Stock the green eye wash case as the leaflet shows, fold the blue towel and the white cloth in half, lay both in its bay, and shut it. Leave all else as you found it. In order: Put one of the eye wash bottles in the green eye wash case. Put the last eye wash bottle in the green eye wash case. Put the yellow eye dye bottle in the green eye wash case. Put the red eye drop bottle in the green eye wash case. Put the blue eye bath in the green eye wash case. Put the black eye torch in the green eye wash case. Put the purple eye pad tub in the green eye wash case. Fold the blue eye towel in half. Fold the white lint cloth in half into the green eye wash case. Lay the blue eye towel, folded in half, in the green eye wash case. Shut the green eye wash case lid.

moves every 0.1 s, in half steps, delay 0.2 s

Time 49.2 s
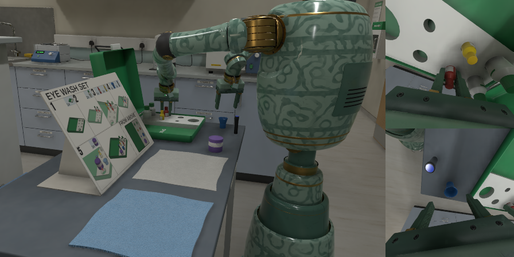C517 R537579597491596528405500469077e586501634 L472594621498596529400500495024e478511539

R496548511500500500490
R496552511
R496550511
R497540509502500501500
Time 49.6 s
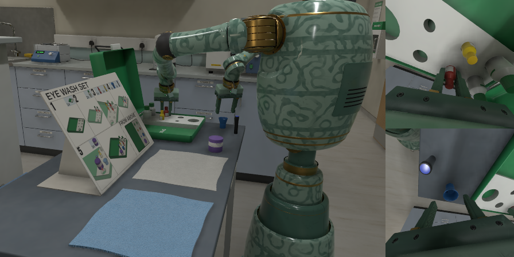C517 R537588599492596528405501469064e586507633 L472594621498596529400500495024e478511539

R496526505
R499514502
R500504500499500502497
hold
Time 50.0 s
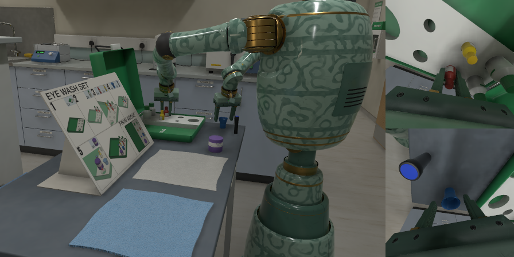C517 R536595600492596528405501469064e586511632 L472594621498596529400500495024e478511539

R501498498500500500475
hold
hold
hold
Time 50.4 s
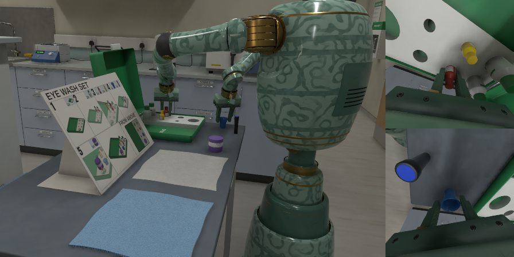C517 R536595600491596528405500469042e586511632 L472594621498596529400500495024e478511539

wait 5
R501498498
hold
hold
hold
R501488498 L501500498500500500514
R503474497 L501496498
R508452496500502500500 L501484496
R513436498500506500500 L501466496
